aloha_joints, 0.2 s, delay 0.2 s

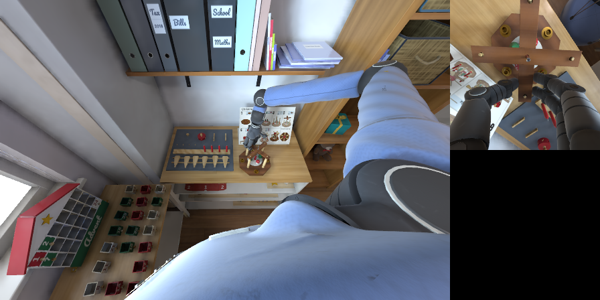R joints 80 61 -108 103 -65 -10 19, 649 -461 166, -2 0 -100, -36 93 1, 24, tips 0 -23 176, 15 24 178, -15 24 178. Torso joints 933. Base. Head -23 53. Camera 124 -38 980, 55 -23 -80, -39 -92 0
[1.398, 1.071, -1.894, 1.790, -1.134, -0.172, 0.325, 0.16, 0.000, -0.023, 0.176, 0.015, 0.024, 0.178, -0.015, 0.024, 0.178, 0.933, 0.000, 0.000, 0.000, -0.403, 0.926]

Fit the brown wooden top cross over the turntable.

[1.396, 1.074, -1.894, 1.796, -1.129, -0.182, 0.326, 0.26, 0.000, -0.033, 0.177, 0.015, 0.032, 0.178, -0.015, 0.033, 0.178, 0.933, 0.000, 0.000, 0.000, -0.401, 0.925]
